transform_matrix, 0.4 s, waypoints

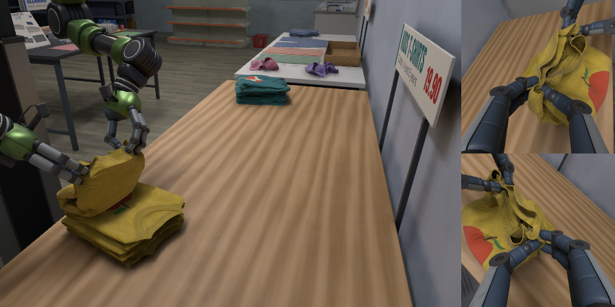R 422 -93 167, 58 51 -64, 81 -44 39, 0, tips 0 -3 143, 12 10 146, -12 10 146. L 420 38 166, 59 -49 -64, -80 -47 -38, 0, tips 0 9 143, 12 -7 147, -12 -10 146. Base. Camera 983 -423 504, -48 75 -45, 84 54 0
right matrix: 0.086 0.807 0.584 0.422 0.739 -0.445 0.506 -0.093 0.668 0.388 -0.635 0.167; gripper: 0.000; thumb: 0.000 -0.003 0.143; index: 0.012 0.010 0.146; middle: -0.012 0.010 0.146
left matrix: 0.109 -0.797 0.593 0.420 -0.734 -0.467 -0.493 0.038 0.671 -0.382 -0.636 0.166; gripper: 0.000; thumb: 0.000 0.009 0.143; index: 0.012 -0.007 0.147; middle: -0.012 -0.010 0.146
base: 0.000 0.000 0.000

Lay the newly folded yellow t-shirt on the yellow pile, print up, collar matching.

right matrix: 0.434 0.804 0.406 0.477 0.604 -0.594 0.531 -0.090 0.668 0.014 -0.744 0.124; thumb: 0.000 0.024 0.124; index: 0.012 -0.015 0.133; middle: -0.012 -0.016 0.132
left matrix: 0.451 -0.788 0.419 0.474 -0.594 -0.615 -0.518 0.041 0.666 -0.015 -0.746 0.125; thumb: 0.000 -0.019 0.125; index: 0.012 0.019 0.132; middle: -0.012 0.014 0.133
